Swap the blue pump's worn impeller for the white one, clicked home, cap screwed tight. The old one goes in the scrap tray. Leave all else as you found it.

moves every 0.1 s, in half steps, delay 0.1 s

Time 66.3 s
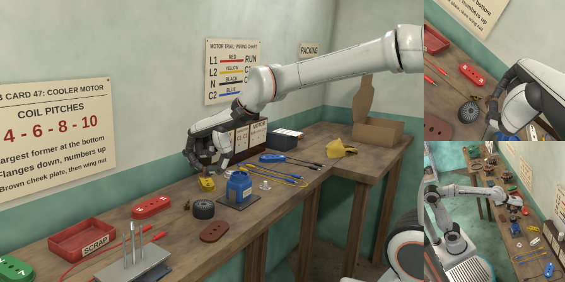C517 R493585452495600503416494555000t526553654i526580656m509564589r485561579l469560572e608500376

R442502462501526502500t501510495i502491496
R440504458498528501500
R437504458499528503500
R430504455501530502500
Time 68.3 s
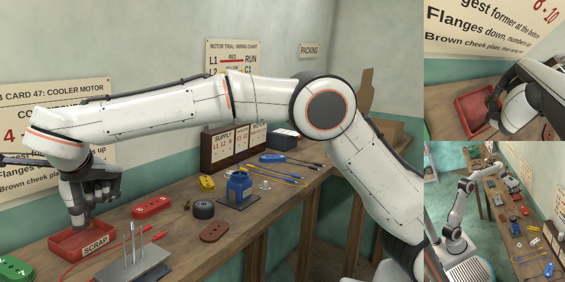C517 R431598412500600507495493600000t526553654i526580657m509564589r485561579l469560572e541522379

R493514497500504500500
R489524498500506500500
R489534498500506500500
R496540500500504500500
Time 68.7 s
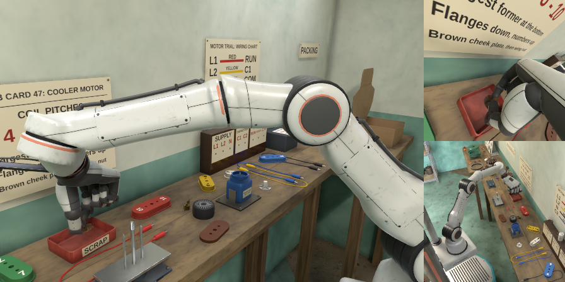C517 R429602411500600507498493600000t526553654i526580657m509564589r485561579l469560572e537526378

R500536500
R503522501
R503512501
R503504501
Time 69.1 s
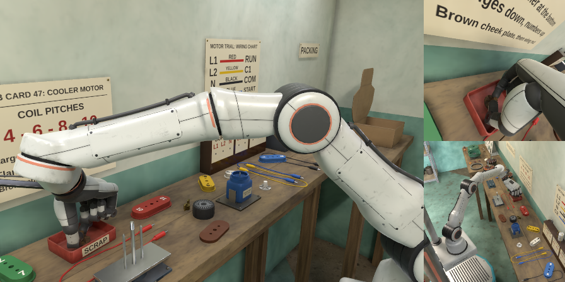C517 R429610411500600507500493600000t526553654i526580657m509564589r485561579l469560572e536527378

hold
hold
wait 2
R504498502
hold
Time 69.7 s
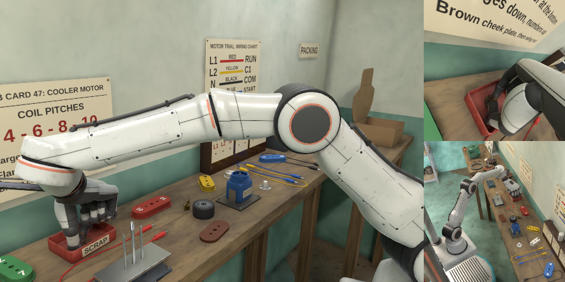C517 R429610411500600507499493600000t526553654i526580657m509564589r485561579l469560572e536527378

hold
hold
Rt500507497i501494497
R503498501500498500500t500502499i500498499
R503498501500496500500t500499500i500501500
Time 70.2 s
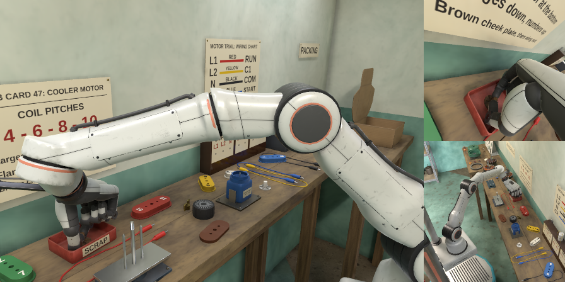C517 R429610411500600507499493600000t526553654i526580657m509564589r485561579l469560572e536527378

Rt500498500i500501500
R501498502500496500500t500498500i500502500
R501496502t500498500i500502500
R504488502t501496500i500504500
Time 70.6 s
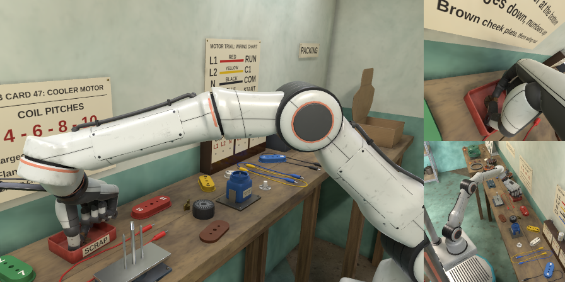C517 R429610411501600507496493600002t526550654i526583657m509564589r485561579l469560572e537526378

R504474502t500497500m500499502r500499501l500499501
R508450505499498503500t499498500i499502500m500499507r500496504l501498505
R513430508498496501500t499499501i499502500m500497511r501497509l501496506
R531418523500488500500t499496501i499505500m500498511r501500507l500499506
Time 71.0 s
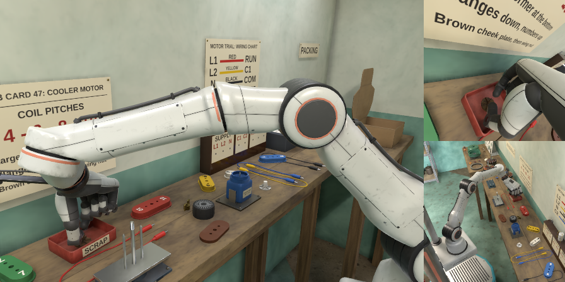C517 R430600412499600507495493600006t525547654i525586657m509562596r486558584l469557576e540523379

R550414537500478500500i499504500m499500508r501499505l500499503
R567426545500468500500t499497500m499501505r499500503l501500502
R574440552500462500500r499500503l501500502
R579456556500458500500m500500502r499500503l501500502
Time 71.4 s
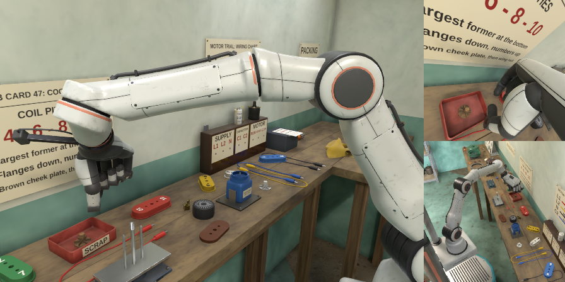C517 R441586419499600507476493597012t525543655i525591657m509562604r486558589l469556580e561509383

R585462562500454500500r500500503l500500502
R591470563500452500500l500500502
R588476562498452501500r500500502l500500502
R588480562498452501500
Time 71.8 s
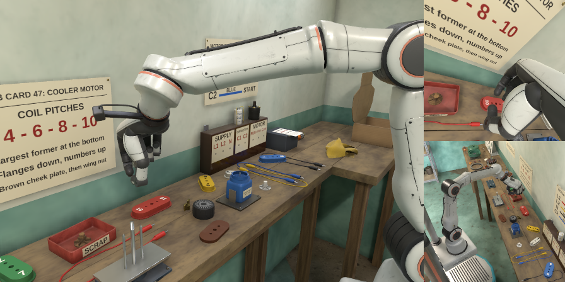C517 R461579434497600505440494580012t524543655i525591657m509562605r486558593l469557583e587500384

R578484554500460500500l501499501
R567490547500466500500l501499501
R558494541500468500500l501499501
R555494541502470499500
